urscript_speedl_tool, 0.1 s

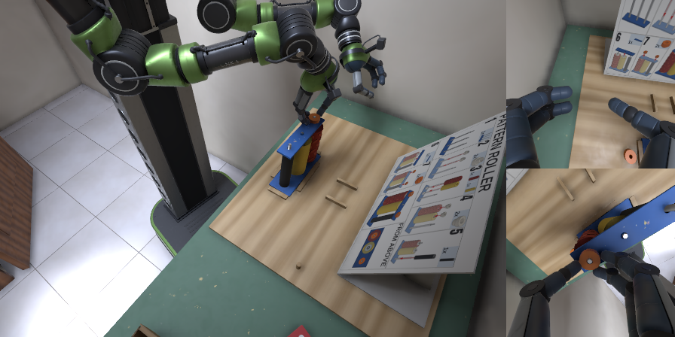R 137 503 576, 0 100 0, -91 0 -41, 21, tips 0 -22 143, 12 23 147, -12 10 144. L 329 515 679, 59 71 -38, -54 0 -84, 46, tips 0 32 129, 12 -31 131, -12 -31 131. Base. Camera 687, -3 78 62, 100 4 0

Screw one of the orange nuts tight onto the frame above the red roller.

speedl(in_tool([0.000, 0.000, 0.000, 0.00, 0.00, 0.00]), a=5) # right
rq_move(179) # right
set_thumb([0.000, -0.030, 0.016]) # right
set_index([0.000, 0.000, 0.000]) # right
set_middle([0.000, 0.017, 0.013]) # right
speedl(in_tool([0.000, 0.000, 0.000, 0.00, 0.00, 0.00]), a=5) # left
rq_move(162) # left
set_thumb([0.000, 0.000, 0.000]) # left
set_index([0.000, 0.000, 0.000]) # left
set_middle([0.000, 0.000, 0.000]) # left
set_base([0.000, 0.000, 0.00])
